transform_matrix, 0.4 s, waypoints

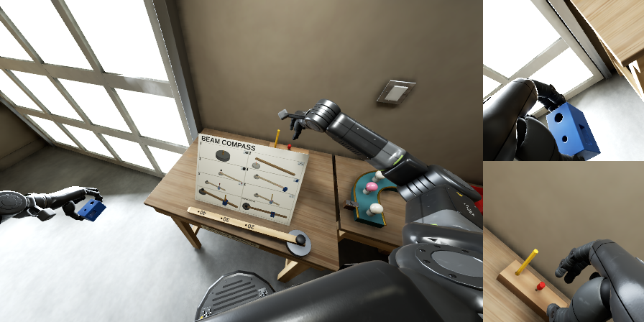R 537 -375 246, 22 -4 -98, 90 -37 22, 36, tips 15 22 124, 24 72 126, 6 73 126, -10 40 66, -22 40 59. L 502 469 76, 1 0 -100, -88 48 0, 60, tips 15 -7 124, 24 -81 125, 6 -82 125, -10 -43 56, -22 -42 51. Base. Head -15 47. Camera 68 -21 657, 66 -18 -73, -26 -97 0
right matrix: 0.372 0.902 0.218 0.537 0.927 -0.372 -0.043 -0.375 0.042 0.218 -0.975 0.246; gripper: 0.036; thumb: 0.015 0.022 0.124; index: 0.024 0.072 0.126; middle: 0.006 0.073 0.126; ring: -0.010 0.040 0.066; little: -0.022 0.040 0.059
left matrix: -0.477 -0.879 0.007 0.502 -0.879 0.477 0.004 0.469 -0.007 -0.004 -1.000 0.076; gripper: 0.060; thumb: 0.015 -0.007 0.124; index: 0.024 -0.081 0.125; middle: 0.006 -0.082 0.125; ring: -0.010 -0.043 0.056; little: -0.022 -0.042 0.051
base: 0.000 0.000 0.000
head: -0.262 0.821

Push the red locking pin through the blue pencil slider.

right matrix: 0.372 0.902 0.218 0.537 0.927 -0.372 -0.043 -0.374 0.042 0.218 -0.975 0.246; thumb: 0.015 0.021 0.124; index: 0.024 0.073 0.125; middle: 0.006 0.072 0.126; ring: -0.010 0.040 0.067; little: -0.022 0.039 0.059
left matrix: -0.474 -0.881 0.001 0.502 -0.881 0.474 -0.001 0.470 0.000 -0.001 -1.000 0.076; gripper: 0.046; thumb: 0.017 -0.038 0.120; index: 0.022 -0.060 0.121; middle: 0.006 -0.069 0.122; ring: -0.010 -0.043 0.055; little: -0.021 -0.040 0.052
base: -0.004 -0.017 0.109
head: -0.261 0.821
